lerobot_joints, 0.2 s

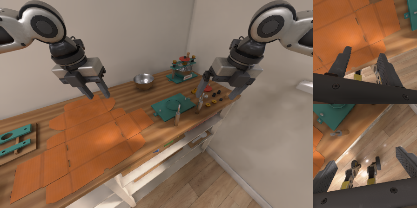R joints 103 55 -87 113 97 -91 58, 430 -203 247, 17 9 -98, 1 -100 -9, 110. L joints 109 54 -94 113 99 -87 59, 429 199 247, 17 -9 -98, -2 -100 9, 50. Torso joints 481. Base. Head 0 42. Camera 124 0 480, 74 0 -67, 0 -100 0
{"right_j1.pos": 103.2, "right_j2.pos": 54.9, "right_j3.pos": -86.6, "right_j4.pos": 112.8, "right_j5.pos": 96.7, "right_j6.pos": -90.6, "right_j7.pos": 58.3, "right_grip.pos": 100, "left_j1.pos": 109.1, "left_j2.pos": 54.5, "left_j3.pos": -93.8, "left_j4.pos": 113.2, "left_j5.pos": 98.8, "left_j6.pos": -86.8, "left_j7.pos": 58.6, "left_grip.pos": 45, "t1.pos": 480.6, "forward.pos": 0.0, "left.pos": 0.0, "turn_left.pos": 0.0, "pan.pos": 0.1, "tilt.pos": 42.1}

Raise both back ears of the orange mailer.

{"right_j1.pos": 103.2, "right_j2.pos": 54.9, "right_j3.pos": -86.6, "right_j4.pos": 112.9, "right_j5.pos": 96.7, "right_j6.pos": -90.5, "right_j7.pos": 58.4, "right_grip.pos": 100, "left_j1.pos": 109.1, "left_j2.pos": 54.5, "left_j3.pos": -93.7, "left_j4.pos": 113.2, "left_j5.pos": 98.9, "left_j6.pos": -86.9, "left_j7.pos": 58.6, "left_grip.pos": 45, "t1.pos": 480.6, "forward.pos": 0.0, "left.pos": 0.0, "turn_left.pos": 6.9, "pan.pos": 0.1, "tilt.pos": 42.1}
